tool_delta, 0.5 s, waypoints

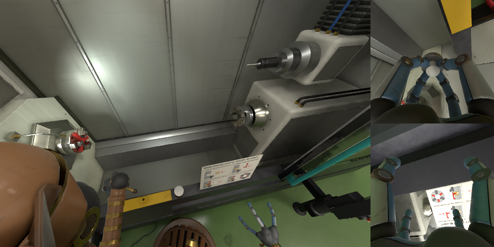R 484 1048 156, -13 34 93, -54 -81 22, 195, tips 0 -110 179, 110 0 179, 0 109 179, -109 0 179. L -452 855 272, -49 84 21, 36 42 -83, 29, tips 0 27 176, 25 1 178, 0 -22 177, -24 1 178. Base. Head 14 46. Camera 1334, 0 72 70, 100 0 0

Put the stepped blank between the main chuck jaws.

R500500500500500500500t500500500i500500500m500500500r500500500 L511341496530442478485t500485492i468498480m500528481r530497481 B500500500
